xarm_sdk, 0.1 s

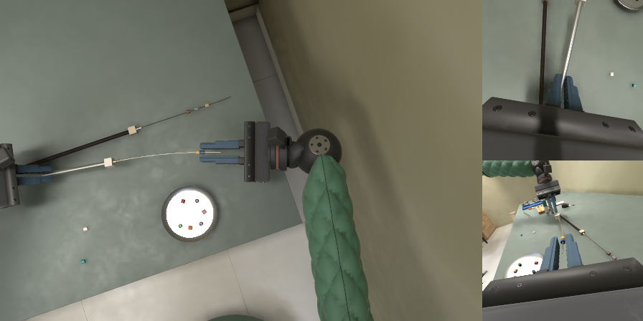R 751 246 854, -24 97 -10, 97 24 0, 13. L 632 546 824, 20 -45 -87, -91 -41 0, 7. Camera 688 167 1677, 8 1 -100, 25 -97 1
right.set_servo_cartesian([751.0, 245.9, 854.1, -179.2, -84.4, 103.3])
right.set_gripper_position(102)
left.set_servo_cartesian([632.0, 546.1, 823.6, 179.8, -29.4, -65.4])
left.set_gripper_position(54)

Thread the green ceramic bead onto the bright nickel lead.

right.set_servo_cartesian([747.7, 240.6, 863.5, -179.0, -81.9, 103.2])
left.set_servo_cartesian([631.8, 546.1, 824.0, 179.8, -29.4, -65.4])
left.set_gripper_position(0)
